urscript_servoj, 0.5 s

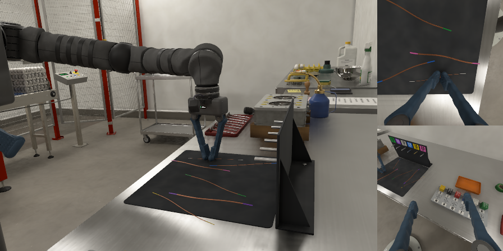R joints 41 91 -41 140 71 -60 -128, 494 -332 193, 74 18 -65, 37 -92 17, 124. L joints 77 17 -80 52 -137 106 -110, 685 159 15, 0 0 -100, -93 36 -1, 2. Camera 805 -610 299, -22 95 -25, 98 21 -5
servoj([0.7109, 1.5828, -0.7225, 2.4357, 1.2387, -1.0410, -2.2361]) # right
rq_move(0) # right
servoj([1.3519, 0.2989, -1.3881, 0.9071, -2.3948, 1.8514, -1.9277]) # left
rq_move(252) # left

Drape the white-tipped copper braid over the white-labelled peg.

servoj([1.3679, 0.3096, -1.3850, 0.9269, -2.3931, 1.8727, -1.9203]) # left
rq_move(242) # left
